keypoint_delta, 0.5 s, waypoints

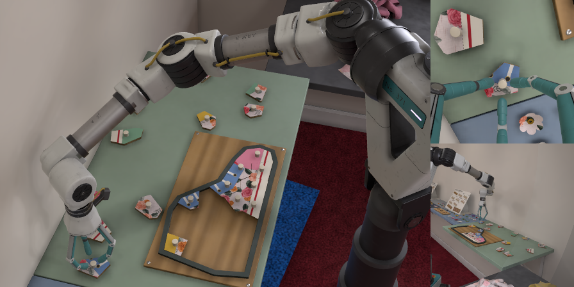R -294 1376 893, 0 100 0, 43 0 -90, 29, tips 0 -21 200, 18 10 200, -18 10 200. Base. Camera 1420, 0 73 68, 100 -1 0

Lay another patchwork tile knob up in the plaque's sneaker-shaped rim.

R502523500502500497498500505t500502500i499499500m502499500 B500500500
